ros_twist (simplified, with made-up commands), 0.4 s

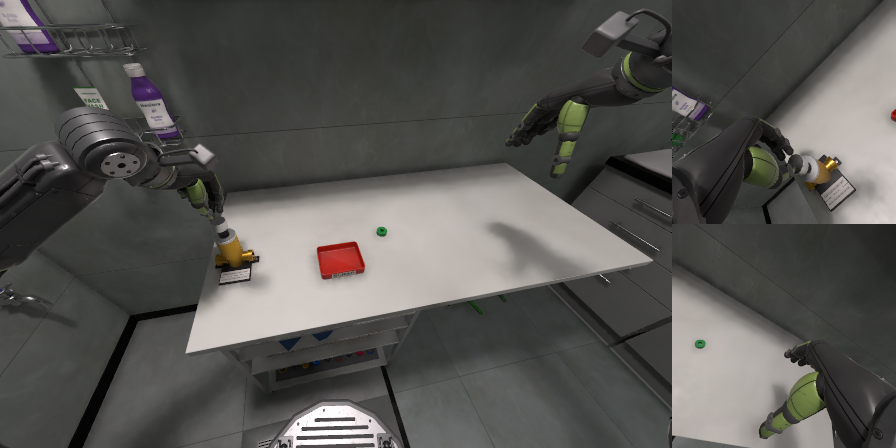R 474 -364 306, 0 0 -100, 100 0 0, 96, tips 15 -12 123, 21 106 124, 4 106 125, -13 107 122, -28 104 102. L 477 255 180, 0 0 -100, -100 2 0, 9, tips 15 -35 124, 24 -59 125, 6 -59 125, -10 -40 66, -21 -39 59. Camera 104 -2 493, 72 -1 -69, -2 -100 0

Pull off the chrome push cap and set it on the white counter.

right_twist: {linear: {x: -0.002, y: -0.002, z: 0.003}, angular: {x: 0.00, y: 0.00, z: 0.00}}
right_gripper: {position: 0.096}
right_thumb: {thumb_x: 0.000, thumb_y: 0.000, thumb_z: 0.000}
right_index: {index_x: 0.000, index_y: 0.000, index_z: 0.000}
right_middle: {middle_x: 0.000, middle_y: 0.000, middle_z: 0.000}
right_ring: {ring_x: 0.000, ring_y: 0.000, ring_z: 0.000}
right_little: {little_x: 0.000, little_y: 0.000, little_z: 0.000}
left_twist: {linear: {x: -0.001, y: 0.007, z: -0.050}, angular: {x: 0.00, y: 0.00, z: 0.00}}
left_gripper: {position: 0.009}
left_thumb: {thumb_x: 0.000, thumb_y: 0.000, thumb_z: 0.000}
left_index: {index_x: 0.000, index_y: 0.000, index_z: 0.000}
left_middle: {middle_x: 0.000, middle_y: 0.000, middle_z: 0.000}
left_ring: {ring_x: 0.000, ring_y: 0.000, ring_z: 0.000}
left_little: {little_x: 0.000, little_y: 0.000, little_z: 0.000}
